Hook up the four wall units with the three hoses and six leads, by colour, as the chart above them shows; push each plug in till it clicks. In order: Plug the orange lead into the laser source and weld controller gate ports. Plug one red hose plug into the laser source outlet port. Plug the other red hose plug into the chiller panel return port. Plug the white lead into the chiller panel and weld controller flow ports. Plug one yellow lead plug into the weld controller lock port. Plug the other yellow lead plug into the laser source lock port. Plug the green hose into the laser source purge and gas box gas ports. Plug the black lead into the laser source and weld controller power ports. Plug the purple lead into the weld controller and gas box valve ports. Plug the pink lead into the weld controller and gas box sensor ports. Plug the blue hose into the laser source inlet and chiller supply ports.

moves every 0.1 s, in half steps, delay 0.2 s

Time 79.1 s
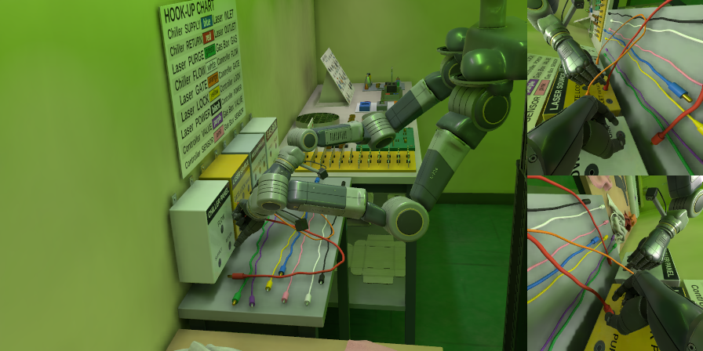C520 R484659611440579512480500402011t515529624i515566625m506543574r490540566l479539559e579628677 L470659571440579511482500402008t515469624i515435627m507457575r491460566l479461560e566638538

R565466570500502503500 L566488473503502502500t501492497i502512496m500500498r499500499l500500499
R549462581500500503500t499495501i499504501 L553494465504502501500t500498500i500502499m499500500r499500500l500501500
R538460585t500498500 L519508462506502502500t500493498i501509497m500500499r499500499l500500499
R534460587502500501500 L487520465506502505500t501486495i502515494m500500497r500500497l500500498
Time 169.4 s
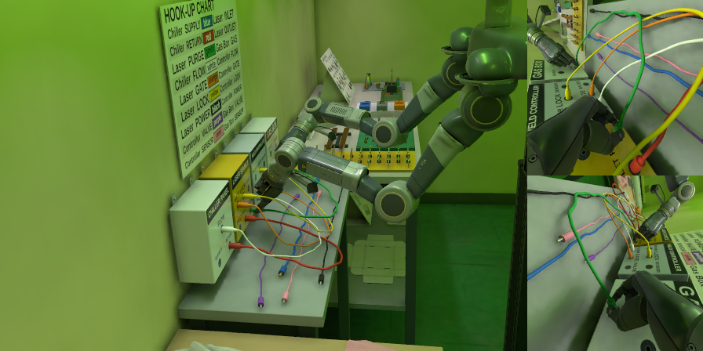C520 R500664715440579512479500402000t517539622i516562625m506545562r490543555l478542550e587632686 L480663626433574498475476406000t519461623i516437626m507455563r490457556l478458551e566640566

R465504509 L460506499
hold
hold
Lt499464477i510550470
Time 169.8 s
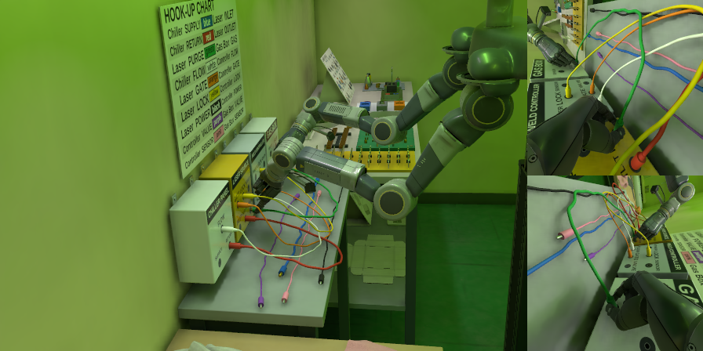C520 R499663715440579512480500402000t521541621i516564625m506545562r490543555l478542550e586630688 L479663626433574499475476406000t523458622i515435626m507455563r490457556l478458551e564639566

hold
Rt500536478i509454472
R471504511 L466504494
R472504514 L465502490
R469504514 L463502492
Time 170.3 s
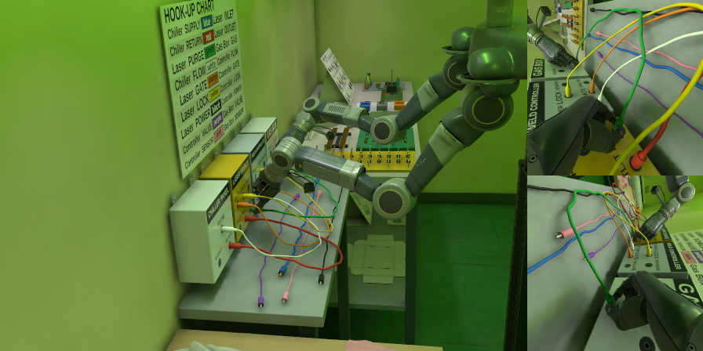C520 R499663715440579512480500402000t522541621i516564625m506545562r490543555l478542550e586630688 L479663626433575499475476406000t524457621i516435626m507455563r490457556l478458551e564638566

R469504511 L464502495
Lt498469480
hold
hold
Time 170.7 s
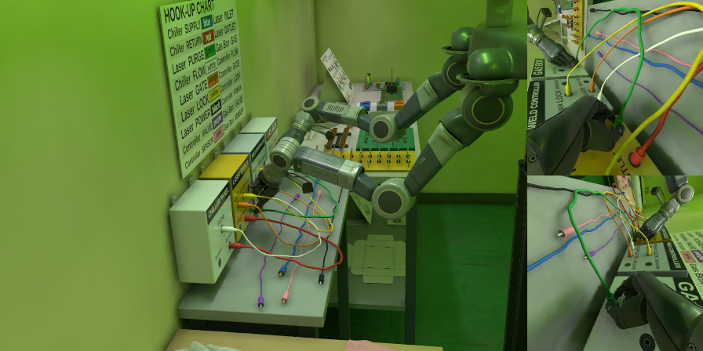C520 R498663716440579512481500402000t523544620i516567626m506545562r490543555l479542550e585629689 L478663625434575499474476407000t525453620i515430626m507455563r490457556l478458551e563638566

R482504501 L482504501
R491502495t498525486i506460482 L495506504t497477487i507544481
R500502490t500509496i502485496 L507506508t499492496i502516496
R509500485t501500500i500501500 L517506508t500500499i500499500
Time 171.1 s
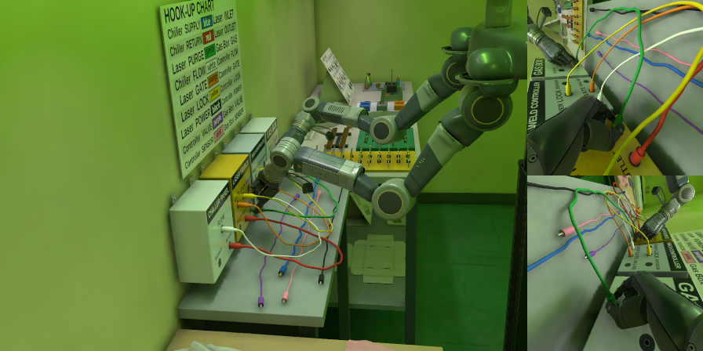C520 R498663716439579513480500402000t523544620i515567626m506545562r490543555l478542550e586630688 L478663625433574499475476406000t525453620i515430626m507455563r490457556l478458551e564638566

Rt501501499i500504500 L514506505t501499498i501495500
R506502489499500502500
R509502489499500507500i500502500 L513502503502500504500i500497500
R511500489501500511500t501505498i500498500 L514502501502500507500i499501500
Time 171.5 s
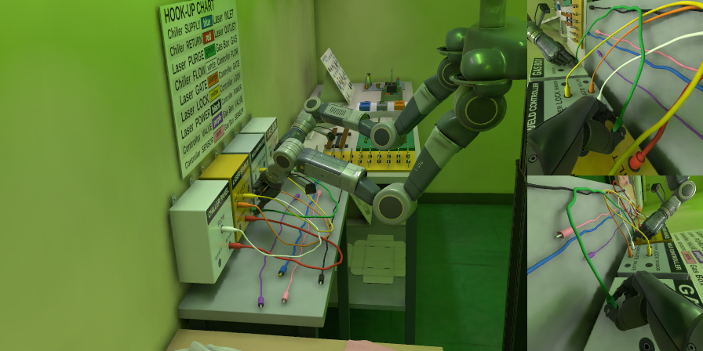C520 R499663715439578514479501402003t523538622i516568626m506545562r490543555l478542550e588634686 L479664626432574498476476406002t524459621i516429626m507455563r490457556l478458551e567641565

R514500488503500515500t501506498i500496500 L516502499503498510500t501493497i499504500
R513500490503500515500t502508497 L516500499503498510500t501492497i500503500
R509498489501500508500 Lt501491497
R505498491t502509496 Lt501490497
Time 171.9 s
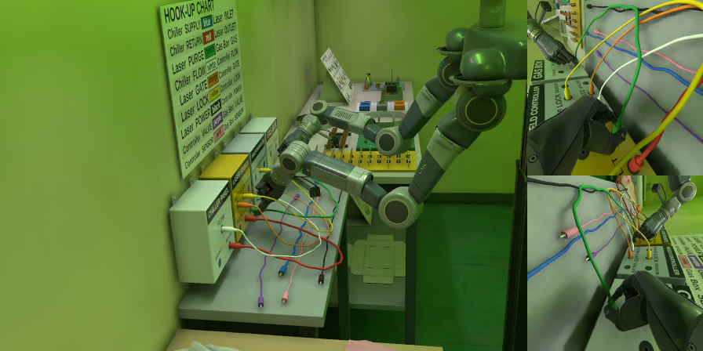C520 R501664714432572515478500402003t522537622i516566626m506545562r490543555l478542550e592638683 L481664626428570498479476405002t525460621i515430626m507455563r490457556l478458551e570643564

Rt502510496 Lt501490496
Rt502511495 Lt501490495
Rt502511495 L508500503t501489495
R503500490t502512495 L511500509
R504500488t502513494 L513498513t501489495
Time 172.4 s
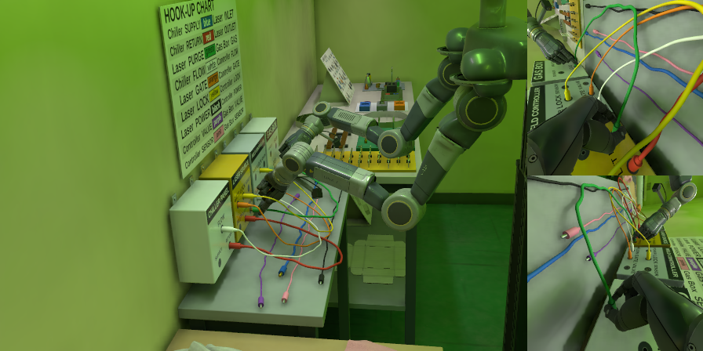C520 R501663714431570516478500402002t523538622i516566626m506545562r490543555l478542550e593639682 L481664625427569498479476405000t525458621i515431626m507455563r490457556l478458551e572644564

Rt502514493 Lt501487494
Rt502515493 Lt501485493
Rt493495502i500494500m500498512r500497511l500497509 L511498509t490505502i500508499m500502512r500503510l501502508
Rt492493503i499496500 Lt490507503
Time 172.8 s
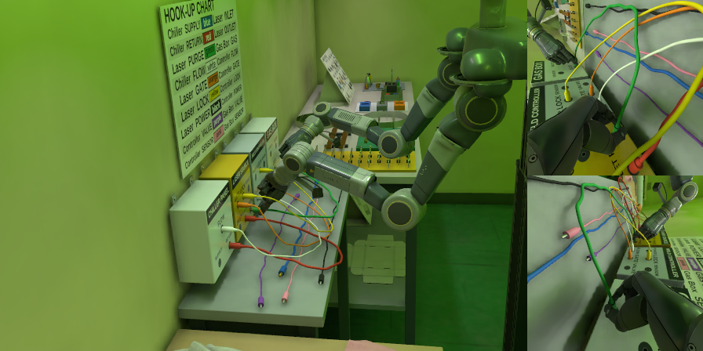C520 R501664714431570516478500403002t523539621i516566626m506545562r490543555l478542550e594640681 L482664626427569498480475405002t525460621i515431626m507455563r490457556l478458551e572644564

Rt494502500i500491497m500500508r500498507l500499506 Lt491507502i500508499l500502507
Rt498515495i502484493m500501499r500500499l501501499 Li500506500
R500500497t500517494m500500497 Li501505500
Rt500509497i501494498m500500497r500500497l501501497 Li501505500
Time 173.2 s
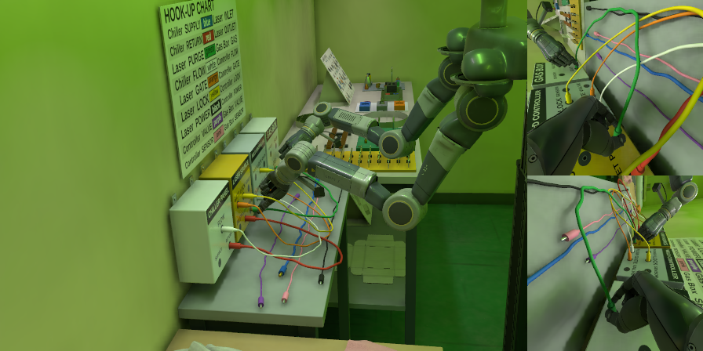C520 R502664713431570516478500402004t517533624i516560625m506543573r490540565l478539559e594640681 L483664627428569498479476405006t517469625i515439625m507457574r490460566l479461559e572644564

Rm500500497r500500497 Lt499494499i501504499
Rt500512496i501492497m500500497l500500498 Lt500484495i502513495m500500497r500499498l501499498
Rt500509498i501494498m500500497r500500497l500500498 Lt502475491i504521490r500500497
Rt500511497i501493498m500500497l500500498 Lt502473490i504523489m500500497r500500497l501500497
Rt500513496i501490497m500500497r500501497l500501498 Lt502473490i505523489m500500497r500500497l501500497
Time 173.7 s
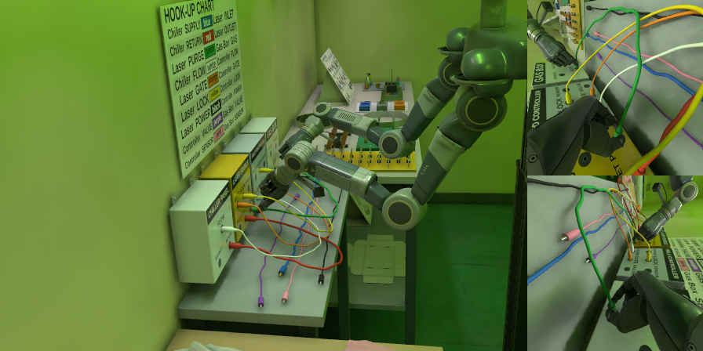C520 R502664713431570515478500402003t517533623i516559624m506544568r490540561l479540555e594640681 L483664627428569499479476405004t516469624i516443625m507457573r490459565l479461559e572644564

Rt501516495i502488496m500500497l500501498 Lm500500497r500500497
Rt501518493i503485494r500501498 Lm500500497r500500497l500500498
Rt501520492i503483493m500501498l500501499 Lm500500497r500500497l500500498
Rt501523491i503481492r499501499
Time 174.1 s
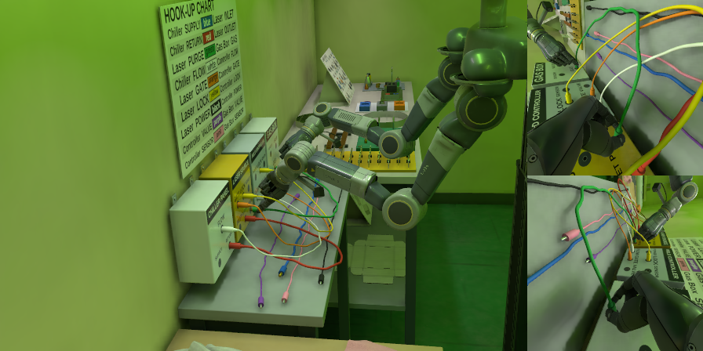C520 R502664713431570515478500402003t517534624i516559624m507544564r490541557l478541552e594640681 L483664627428569498479476405003t516468625i516443625m507457569r490460561l479460555e572644564

R498498499t503533483i505471484 L498498499t504462481i507533480m500500497r500499498l500499498
R494498501t505541477i508464478r500501499 L492498497t505455474i509540473m500500497l500499498
R490500503t505542475i508462476r500501499 L485498496t506454473i510541472m500500497r499499498
R486500505i508462476 L481500495m500499498l500499499
R481502505 L477500497500500503500t505456475i510543471m500499498r500499499l500499499
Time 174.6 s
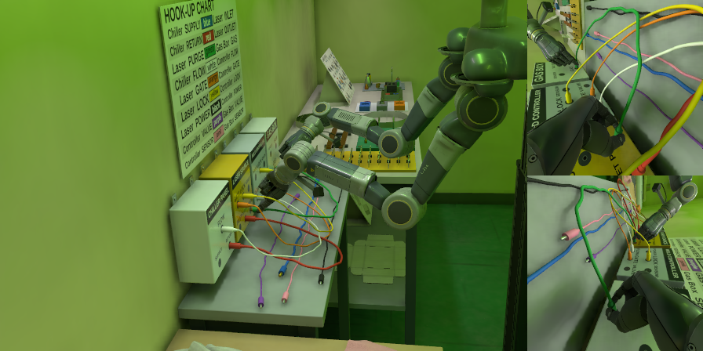C520 R501664713431571515478500402002t517535623i516559624m507545563r490542556l478542551e593639681 L482664627428569499479476405002t517467624i516443625m507456565r490459558l479460552e572644564

R477502507t504540476 L472500496
R474502508 L467500497
R470504510 L464500497t503457474r499499499
R466504511 L461502498
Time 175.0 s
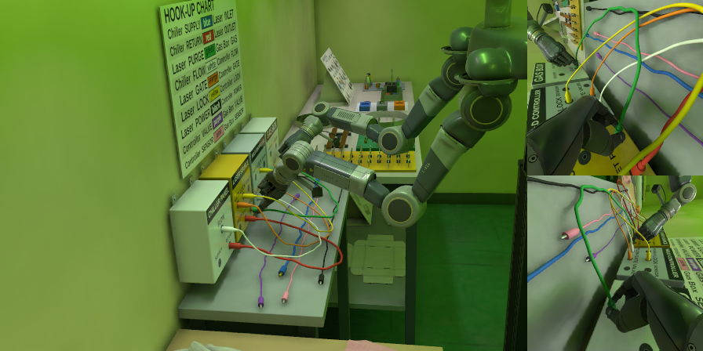C520 R501664714431571514479500402001t519537622i516560624m507545563r490543556l478542551e592638683 L482664627428569499478476406001t519464624i516441625m507455563r490458557l478459551e570643564

R466504511 L460502497
R466506511 L460504499t500460476i510546470
R467506510
hold
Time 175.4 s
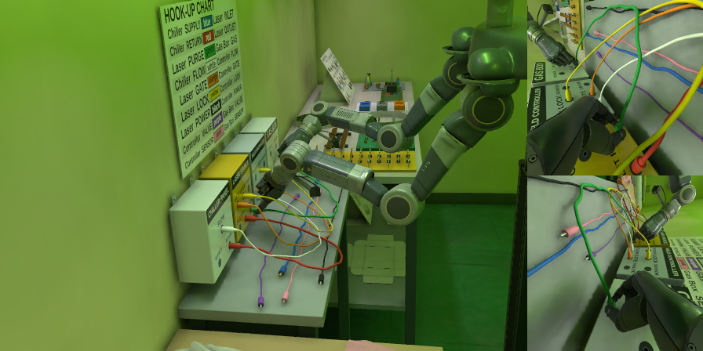C520 R500664714431571514479500402000t522539621i516562624m507545563r490543556l478542551e591636684 L481663626428569499477476406000t523461622i516439626m507455563r490458556l478459551e568642565

hold
hold
R470506512 L465502493
R471504515 L463498489
R468504515t499536479i509458475 L460498489
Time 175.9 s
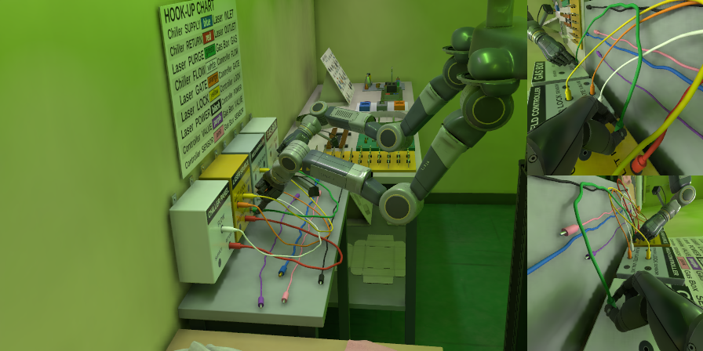C520 R500664714431571514480500402000t523539621i516562624m507545563r490543556l478542551e590636684 L480663626428570499477476406000t524461622i516439626m507455563r490458556l478459551e568641565

L462500493
Lt497467479i511552469
hold
hold
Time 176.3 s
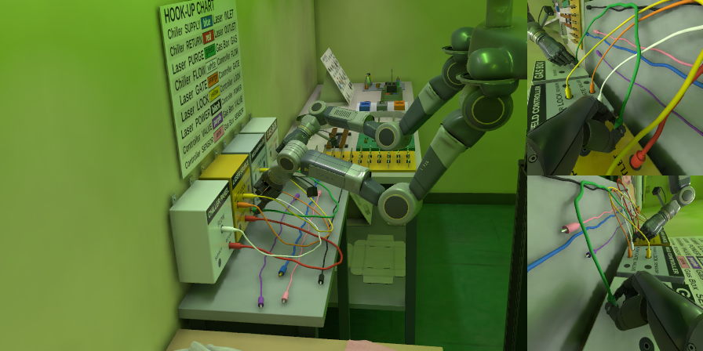C520 R499664716431571514480500402000t524542620i515565625m507545563r490543556l478542551e589635685 L479663625428570500476476406000t526456620i515433626m507455563r490458556l478459551e567641565

R480504502 L480502500
R492502497t498526486i507464483 L493504502t498475486i508543480
R500502490t499509496i502487496 L505504506t498491496i502516496
R508500486t500500499i500501500 L514504508t501500500i500499500
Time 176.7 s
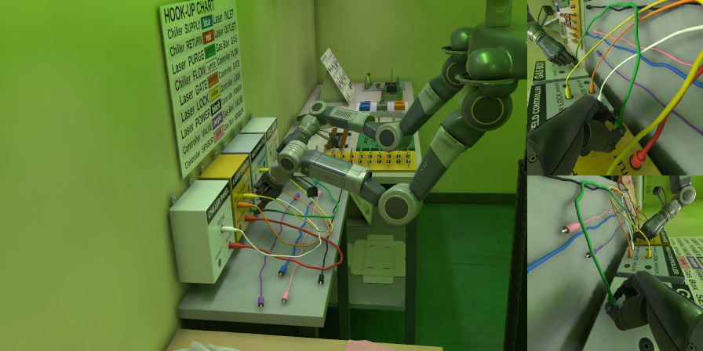C520 R499664715431571514480500402000t524542621i515565625m507545563r490543556l478542551e590635685 L479663625428569500477475406000t526456621i515434626m507455563r490458556l478459551e568641564

R508500486i500502500 L514504505t500499499i500496500
R509500489t501503499 L513504503t501499499i500494500
R513498490 L518500499
R520498490t502506498i500498500 L524500496t501496498i500499500
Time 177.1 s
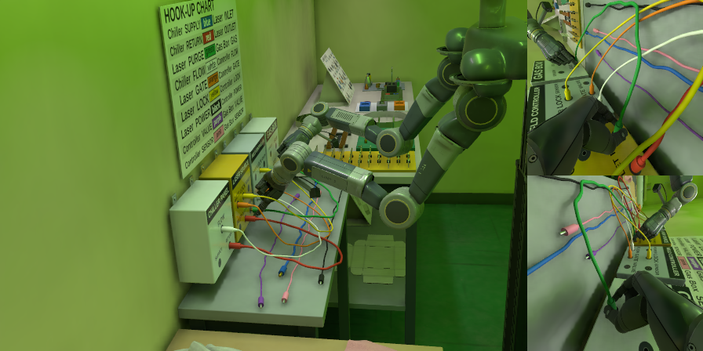C520 R500664714431570516478500402004t522536622i515565625m507545563r490543556l478542551e592639682 L480664626427569499479476405003t526462623i515433626m507455563r490458556l478459551e570643564

R524496488t502508497i500497500 L526500492
R523496490t501508497 L525500491t500495497
R513496493
Rt500506498 Lt497502500i500501500m500501502r500501502l500501502
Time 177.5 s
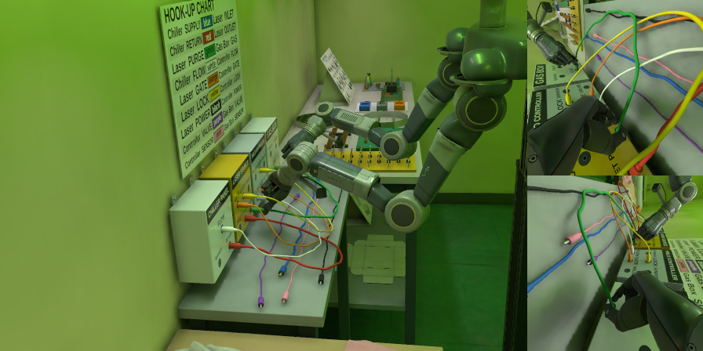C520 R504664713431570515478500402000t524539621i515564625m507545563r490543556l478542551e595641681 L485664626427568499479476405002t527460621i515431626m507455563r490458556l478459551e574645563

Rt501505498 Lt492507503i500503500m500501506r500501504
Lt489510504i500504499m500501508l501502505
Rt501505498 L504498498t491509503m499500508r500501506l501501503
R502498497t500505497 Lt496505501i500502499
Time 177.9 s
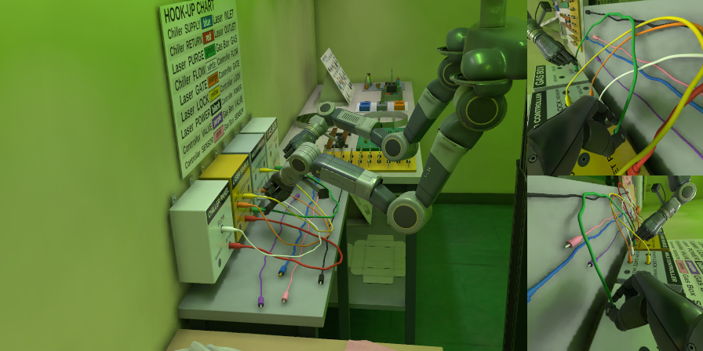C520 R505664713431571515478500402000t524542620i515563625m507545563r490543556l478542551e596642680 L486664626427569499479476405003t521463622i515433626m507457566r490459559l478460553e575646563

L502498497t499503501i500501500r500501505l500500502
R503500500t492492504i500498501m500499511r500497510l501497508 L502496497t499497501i500504500m500500502l500501504
Rt491489505i500497501 Li501505500
Rt492489504i500496500 Lt500495500i501506500
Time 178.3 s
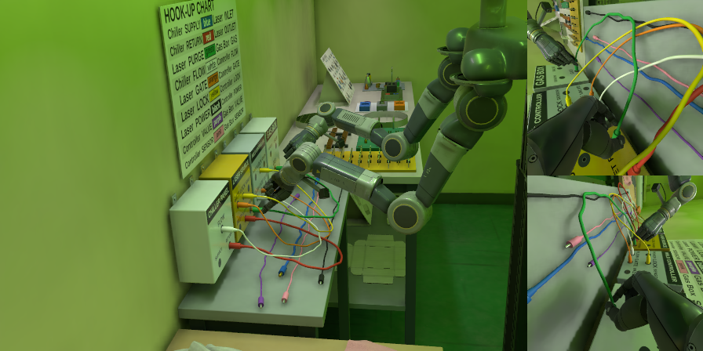C520 R505664713431571515478500402000t524543619i515563625m507545563r490543556l478542551e596642680 L486664626427569499479476405009t515470624i515435626m506457573r490460565l478461557e575646563

Ri501493500 Lt500494500i500505500
Ri501494500l500500501 Lt500495500i500505500
Ri501494500 Lt500495500i500502500
Rt500501500i501494499 Lt500495500i500500499
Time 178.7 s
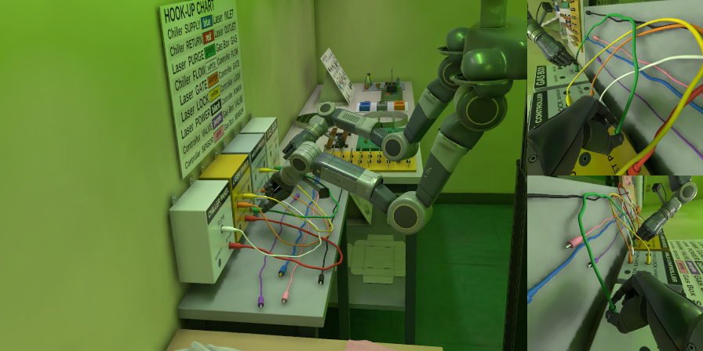C520 R505664713431570515478500402004t515531624i516558626m507544574r490540566l479539559e596642680 L486664625427569499479476405000t515464625i516441626m506457574r490460566l478461560e575646563

Rt500507499i501492497r500501499l500500499 Lt501491497i502510497m500500499r500500499l501499499
Rt501515496i502485493m500500497r500500497l501500497 Lt502481492i504521492m500500497r500500497l501499498
Rt502522492i504478489r500500497 Lt503474488i505528488l501499497
Rt503523491i505476488m500500497r500500497l501501497 L503500500m500500497r500500497
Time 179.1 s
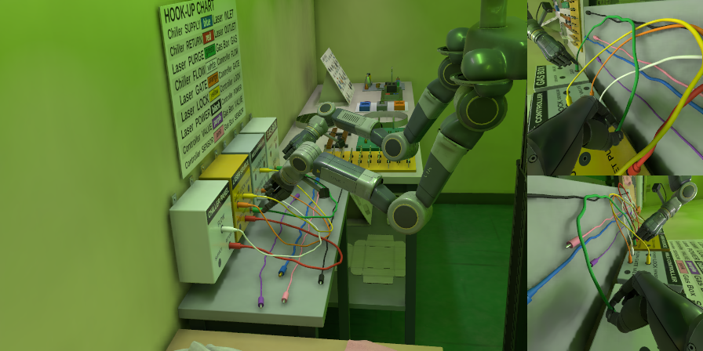C520 R505664712431570515478500402000t515534624i516553625m507544574r490540565l479539559e596642680 L486664625427569499479476405000t515461625i516442626m506457574r490460565l479461559e575646563

Rt502522491i504477489m500500497r500500497l501500497 Lm500500497r500500497l501500498
Rt501516494i503482492m500500497r500500497l500500498 Lm500500497r500500497l500500498
Rt501511497i502487495m500500497r500500497l500500498 Lm500500497r500500497l500500498
Rt500505499i500492498m500500497r500501498 Lm500500497r500499497l500500498
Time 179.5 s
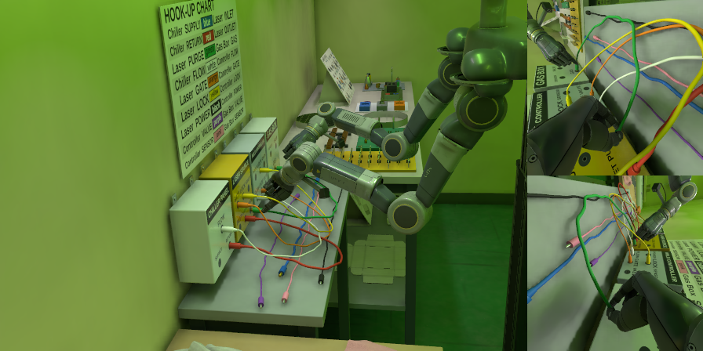C520 R505664713431570515478500402000t516536623i517552625m507544569r490540561l479539555e596642680 L486664625427569499479476405000t515461625i516444626m506457569r490460562l479460556e575646563

Ri500493498l500501499
Ri502492498r500502500 Lm500500497r500499497l500499498
R497500500t501507498m500500501r500501501l500501501 L498498499t504470486i506530485m500500497
R492500504i501491497m500500502 L491496498t504469485i506531484r500499498l500499498
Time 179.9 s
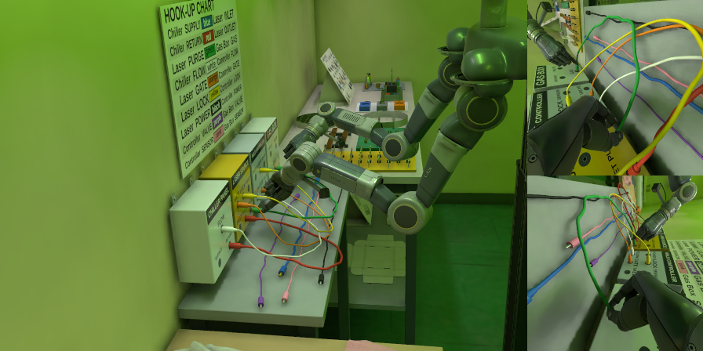C520 R505664713431570515478500402000t515535624i517553626m507544566r490541559l479540553e596642680 L486664625427569499479476405000t515461625i516444626m506456566r490459559l479460553e575646563

R488502506m500500503r500500502l500500502 L484498498m500499498
R484504508 L478498498r500499499l500499499
R481504508 L476500499
R477504510m500500501 L471500498
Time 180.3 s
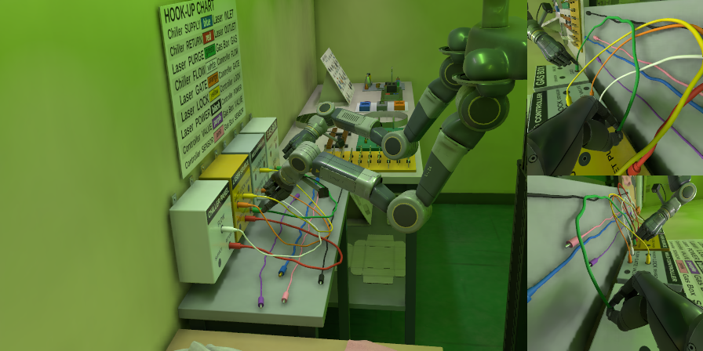C520 R505664713431571515479500402000t516536624i517553626m507544568r490541561l478540555e595641681 L486664625428569499478476405000t515461625i516444626m506456563r490458556l478459551e574646563

R474506510r500499501l501499501 L468502498
R470508512 L464502500
R467508513 L460502499
R463510515 L458506498
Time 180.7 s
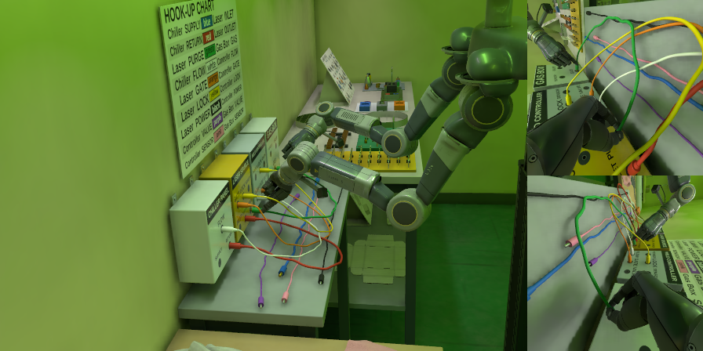C520 R505664713431571514479500402000t516536624i517552626m507544570r490541562l479540556e594640682 L485664625428569499478476406000t517461624i516444626m506455563r490458556l478458551e572645563

hold
R463510515 L458506498
hold
hold
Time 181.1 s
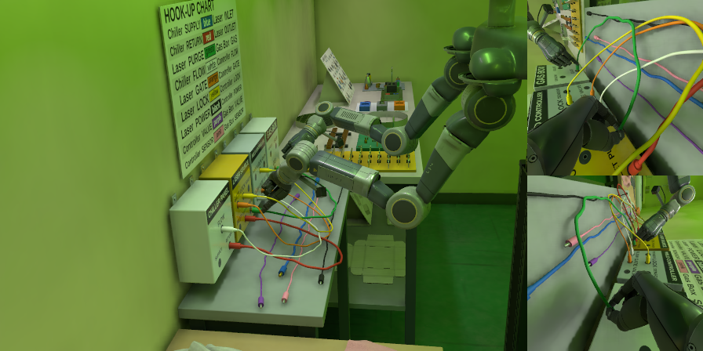C520 R504664713431571514479499402000t517536624i517552626m507544570r490541562l479539556e593639682 L485664625428570500477476406000t518460624i517444626m506455563r490458556l478458551e571644564

R462506513 L458502498
R463500512 L457498497
L454498497
hold
hold
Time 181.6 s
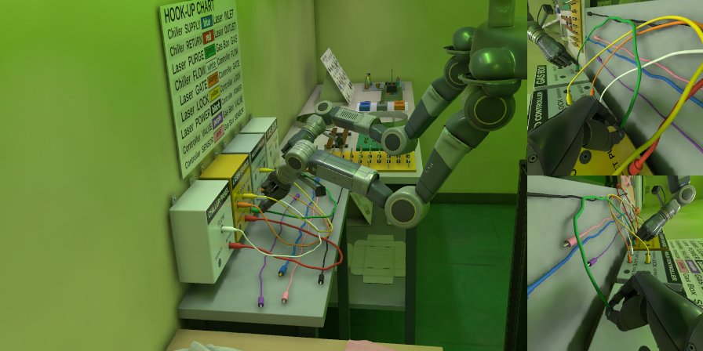C520 R504663713432572514479499402000t518535624i517552626m507544570r490541562l479539556e593639682 L484663626429570500477476406000t519460624i517444626m506455563r490458556l478458551e570643564

L462504496
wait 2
R462496513
R460492512
L462504493r500499500
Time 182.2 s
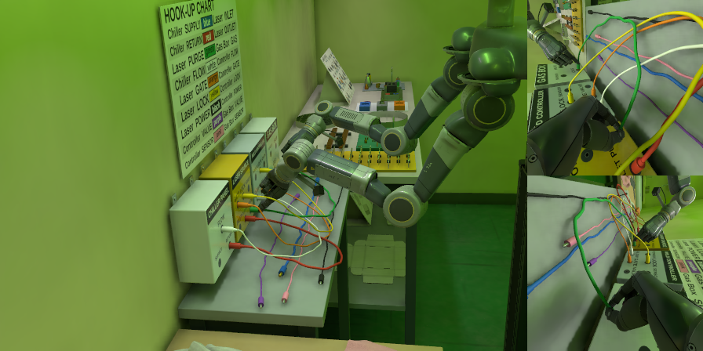C520 R504663713432572514479499402000t518535624i517552626m507544570r490541562l479539556e593639682 L483663626428570500477476406000t519460624i517444626m506455563r490458556l478458551e570643564

R471500511
hold
hold
R480504510 L472506494
R488506509m500500501 L481506495
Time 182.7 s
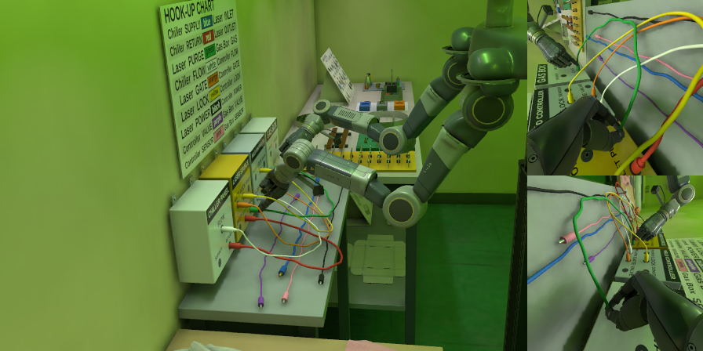C520 R502662713432572514479499402000t518535624i517552626m507544570r490541562l479539556e592638683 L483663626429570500477476406000t519460624i517444626m506455563r490457556l478458551e570643564

R495510506t498503499i500497498m500500502r500500501l500500501e503506490 L491508495t499479491i503521490m500500502r500501502l501500501
R499510504t498497500i499507500m500500503r500500502l500500502 L498508496t498498497i501504497m500501504r500501504l501501503
R499508504t499492501i499513500m500500504 L500508497t497511500i498491500m500501509r500502508l501503506
R500504503t499491501i498513500r500500502l500500502 L501504498t497513500i497490499m500499507l501502507
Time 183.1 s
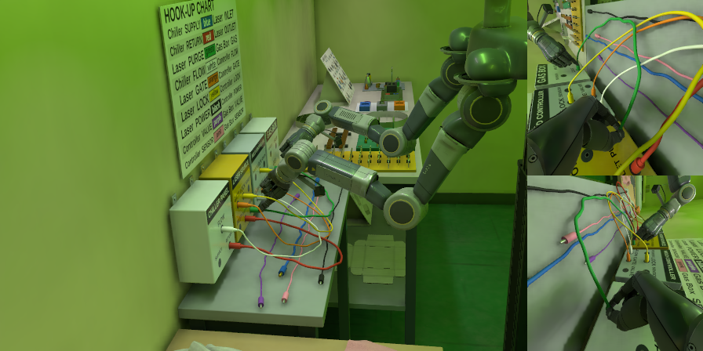C520 R503663713431571515479500402000t516536624i517553626m507544571r490541563l479539557e593639681 L484663626428569500478476405000t518460624i517444626m506455563r490457556l478458551e572644563

R511490499t499492501i498511500r500500502 L514486498t497513501i497489500m500500504
R529474492502502501500t500499500i499502499 L534466496502498501500t499503500i499496500m500500502r500500502l500500502
R545468487500510500500t500502500i500498500 L547448486502488501500t500498500i500501500m500500502r500500502l500500501
R551470484499520502500 L547436476503478502500m500500502e524512506
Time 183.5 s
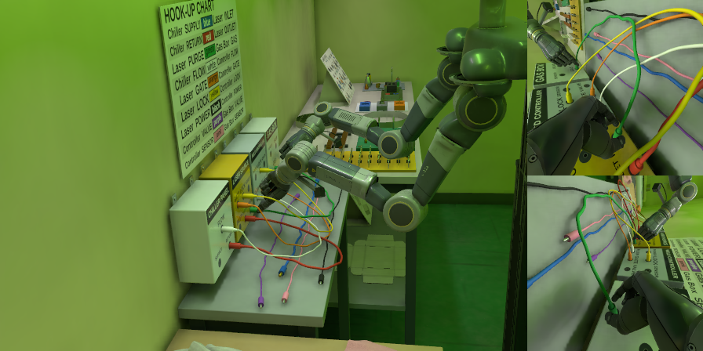C520 R503663714431571515478500402012t515528624i515566626m507544574r490540565l479539559e594640680 L484663626427569499479476405012t515472624i515435625m506455571r490459564l479461558e573645563

R547480486499526502500t500502500i500498500 L542434469505470504500i500503500
R541488489500530500500 L537440463505466504500
R537492491499530502500 L531454453506466505500
R537496491499530502500 L530466448508466503500
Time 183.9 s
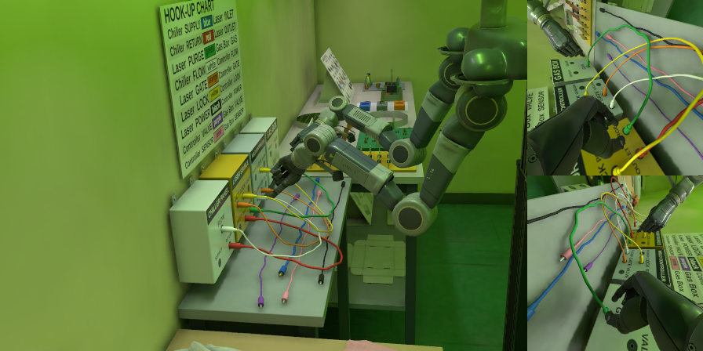C520 R514657711433570524465500406010t515529624i515565625m507544574r490541566l479539559e602647674 L494650621427567490493478403010t515471624i515435625m507456574r490460566l479461559e579648563

R539496492499532502500 L528476444506464502500
R539496492499532502500 L528482441505464504500
R539498495500530500500 L528486438505466504500
R536498495500530500500 L527490435505466504500
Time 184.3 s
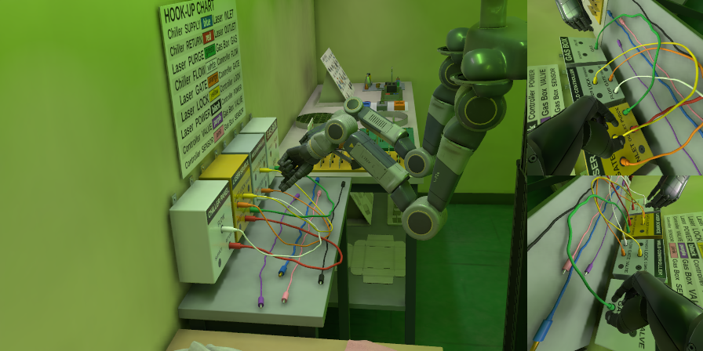C520 R522656710440570539444498417009t515530624i515564625m507544574r490541566l479539559e612652666 L501642609430566474520483403009t515470624i515436625m507456574r490460566l479461559e585651562

R536498495500530503500 L526494434505466504500
R536498495500530503500 L524496433506466505500
R536498495500532500500 L524496433506466505500
R536500495500532500500 L524498433505466504500
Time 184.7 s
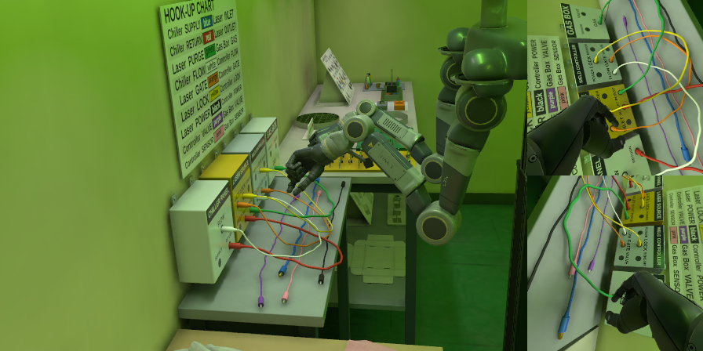C520 R531656710450570552426497433009t515530624i515564625m507544574r490541566l479539559e624655660 L507639595437566460544488411009t515470624i515436625m507456574r490460566l479461559e593653560

R536500495499530502500 L523502432505464504500
R535500497499530502500 L523504432505464504500
R535502497500532500500 L523506434505466504500
R534502496500532500500 L521510438505466504500
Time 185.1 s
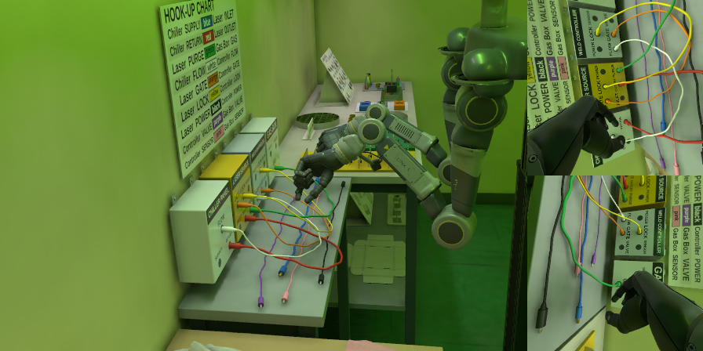C520 R539656710464570562412496452009t515530624i515564625m507544574r490541566l479539559e635656656 L512639579447566447567494426009t515470624i515436625m507456574r490460566l479461559e601655557

R532504497500530503500 L519516439505466504500
R530506498500530503500 L517524442505466504500
R530508498499532502500 L515534448506466505500
R527512498499532502500 L513546454506466505500
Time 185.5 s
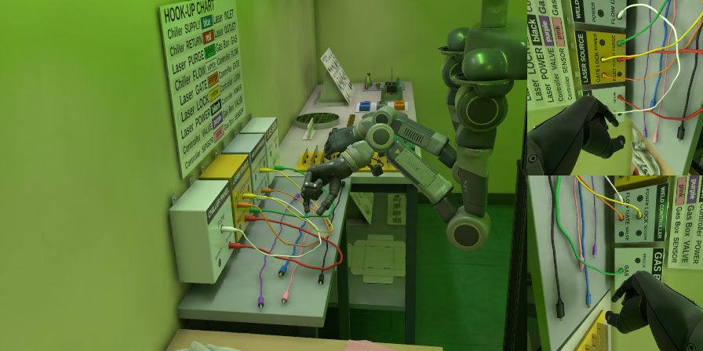C520 R547657710479570569403495474009t515530624i515564625m507544574r490541566l479539559e644655654 L517642565460567438584499446009t515470624i515436625m507456574r490460566l479461559e609656555

R522518497500532500500 L506560469505472504500
R517526498500532500500 L500570487503476502500
R506538499499530502500 L497574498503480502500
R496548499499528502500 L495574504503484502500
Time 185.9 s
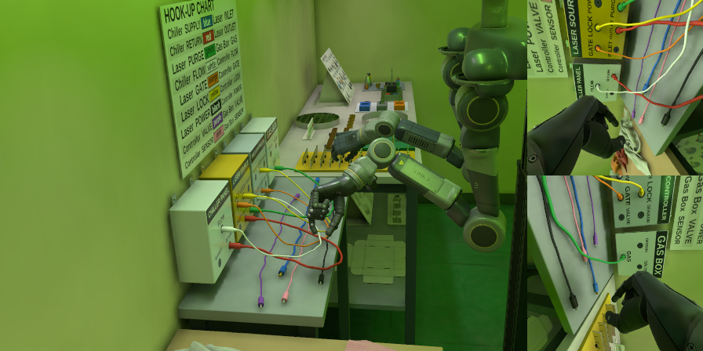C520 R553659709495570571400494498009t515530624i515564625m507544574r490541566l479539559e649654654 L520652555474569433595504468009t515470624i515436625m507456574r490460566l479461559e617655552

R494546498499522502500 L496564505502488501500
R494536498500516500500 L498550503502490501500
R498518499500510500500 L502528501
R501504498
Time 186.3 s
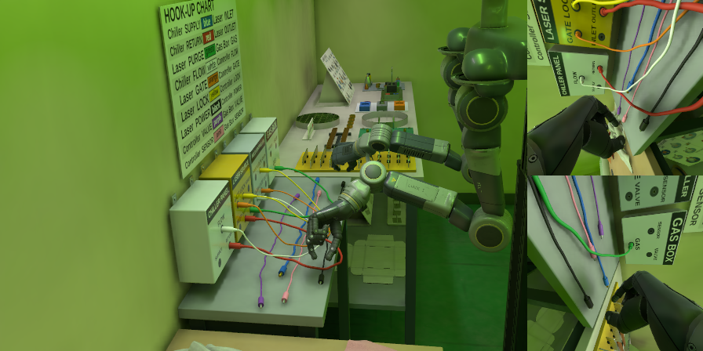C520 R553669709509570570402494519009t515530624i515564625m507544574r490541566l479539559e647654655 L519668555483570431598505481009t515470624i515436625m507456574r490460566l479461559e620655552

L503500500500500500500
hold
hold
hold
